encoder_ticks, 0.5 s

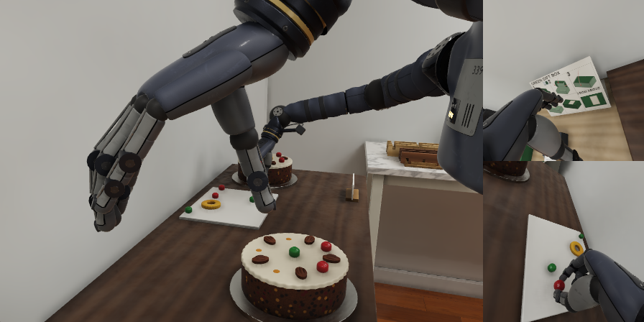R joints 40 70 -52 69 115 -58 -72, 512 -484 62, 0 0 -100, 62 79 0, 6, tips 15 33 124, 16 63 125, 7 44 68, -9 40 61, -21 40 55. L joints 66 86 -47 123 70 -85 53, 457 405 330, 0 0 -100, -95 -31 0, 96, tips 15 12 123, 21 -106 124, 4 -106 125, -13 -107 122, -28 -104 102. Torso joints 792. Base. Camera 371 680 440, 16 -95 -26, -98 -17 1
2506,2840,1451,2830,3356,1384,1231,6,15,33,124,16,63,125,7,44,68,-9,40,61,-21,40,55,2802,3030,1518,3452,2842,1081,2648,96,15,12,123,21,-106,124,4,-106,125,-13,-107,122,-28,-104,102,792,0,0,2048

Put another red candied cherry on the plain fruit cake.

2511,2911,1436,3128,3266,1447,1452,0,16,38,123,16,58,124,7,44,66,-10,41,60,-21,40,54,2801,3030,1517,3452,2841,1082,2648,96,15,12,123,21,-106,124,4,-106,125,-13,-107,122,-28,-104,102,792,0,0,2048
